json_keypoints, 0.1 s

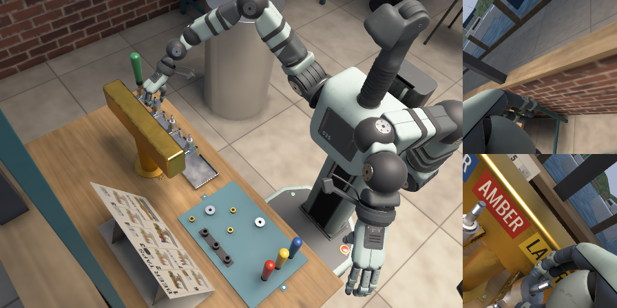R 476 -511 251, 8 2 -100, 99 7 8, 28, tips 13 18 104, 20 58 105, 5 58 105, -8 34 51. L 497 301 543, 1 0 -100, -66 -75 -1, 81, tips 13 10 103, 18 -89 104, 3 -89 105, -11 -90 102. Base. Camera 862 337 1237, -39 -43 -81, -80 60 7
{"right": {"points": [466.6, -512.7, 370.1, 452.4, -512.4, 248.6, 499.6, -509.3, 252.4], "thumb": [12.6, 18.1, 104.3], "index": [19.7, 58.0, 105.2], "middle": [5.2, 58.4, 105.3], "ring": [-8.0, 33.8, 51.3]}, "left": {"points": [496.3, 301.2, 662.7, 464.1, 263.6, 542.4, 530.6, 339.0, 543.0], "thumb": [12.6, 10.3, 103.3], "index": [17.7, -89.0, 104.3], "middle": [3.4, -89.5, 105.3], "ring": [-10.6, -90.1, 102.1]}, "base": [0.0, 0.0, 0.000]}

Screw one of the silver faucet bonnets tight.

{"right": {"points": [466.7, -508.1, 370.1, 460.6, -505.1, 249.2, 489.8, -518.5, 251.7], "thumb": [13.9, 40.2, 98.4], "index": [18.2, 47.0, 102.3], "middle": [5.0, 46.3, 101.1], "ring": [-8.0, 33.8, 49.3]}, "left": {"points": [497.0, 301.7, 662.3, 464.7, 263.8, 542.1, 531.2, 339.3, 542.5]}, "base": [0.1, -0.1, 0.000]}
